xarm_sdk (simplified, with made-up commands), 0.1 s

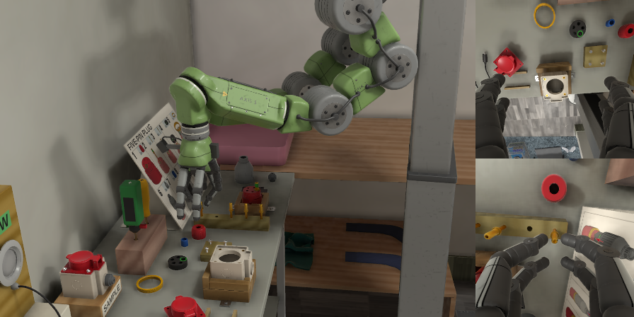R 490 76 855, 0 0 -100, 98 21 0, 16, tips 18 -16 147, 18 16 146, -18 16 146, -18 -16 146. L 376 375 1007, 0 0 -100, 0 -100 0, 126, tips 18 74 147, 18 -74 147, -18 -74 147, -18 74 147. Base. Camera -68 1493 1582, 28 -89 -37, -96 -28 -4
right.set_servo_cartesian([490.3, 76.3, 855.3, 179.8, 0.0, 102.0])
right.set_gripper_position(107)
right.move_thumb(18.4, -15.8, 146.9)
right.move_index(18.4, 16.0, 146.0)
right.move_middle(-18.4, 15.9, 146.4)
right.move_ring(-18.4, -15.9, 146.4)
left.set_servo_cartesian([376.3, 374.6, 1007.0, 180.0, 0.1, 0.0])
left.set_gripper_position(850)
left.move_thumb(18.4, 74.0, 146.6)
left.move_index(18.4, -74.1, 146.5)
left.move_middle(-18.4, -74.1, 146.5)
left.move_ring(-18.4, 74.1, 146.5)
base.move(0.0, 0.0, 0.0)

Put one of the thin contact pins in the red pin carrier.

right.set_servo_cartesian([491.1, 75.6, 854.0, 179.8, -0.1, 102.2])
right.set_gripper_position(44)
right.move_thumb(18.4, -9.9, 146.9)
right.move_index(18.4, 12.0, 147.0)
right.move_middle(-18.4, 10.9, 146.4)
right.move_ring(-18.4, -10.9, 146.4)
left.set_servo_cartesian([376.5, 374.5, 1007.0, 179.9, 0.2, 0.0])
base.move(-0.1, -0.1, 0.0)
